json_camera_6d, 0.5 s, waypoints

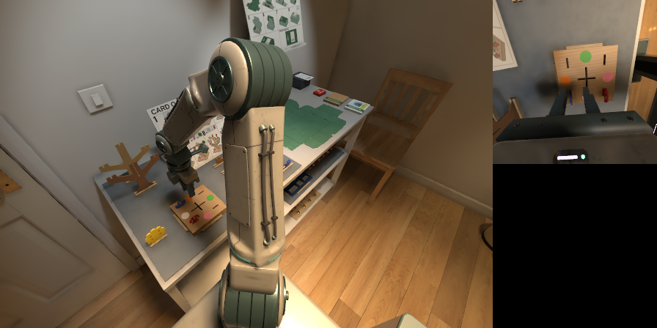R -202 92 736, 1 71 70, 70 49 -51, 30. Base. Camera 685, 0 -72 -70
{"arm": {"position": [-0.202, 0.092, 0.736], "rotation": [0.710, -0.495, 0.500, 0.704, 0.495, -0.510], "gripper": 0.030}, "base": [0.000, 0.000, 0.000]}

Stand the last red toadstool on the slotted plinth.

{"arm": {"position": [-0.021, 0.030, 0.798], "rotation": [0.711, -0.493, 0.502, 0.704, 0.494, -0.511], "gripper": 0.030}, "base": [0.000, 0.000, 0.000]}
